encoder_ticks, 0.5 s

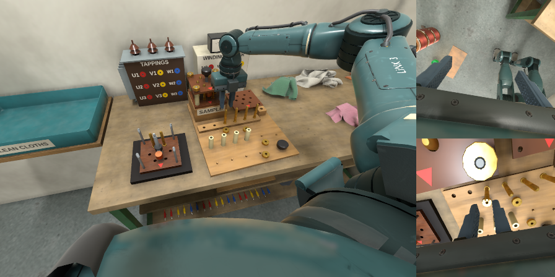R joints 102 53 -114 81 100 -77 38, 522 -362 126, 0 1 -100, -24 -97 -1, 24. L joints 0 115 17 117 120 -93 32, 332 365 313, 0 0 -100, 0 -100 0, 110. Torso joints 387. Base. Head -30 48. Camera 98 -40 513, 58 -34 -74, -50 -87 0
3213,2656,748,2965,3188,1172,2485,24,2052,3351,2242,3384,3409,993,2411,110,387,0,0,2048,1708,2590

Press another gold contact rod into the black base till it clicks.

3205,2655,747,2959,3184,1174,2480,24,2051,3352,2242,3384,3409,993,2411,110,387,0,0,2048,1708,2590
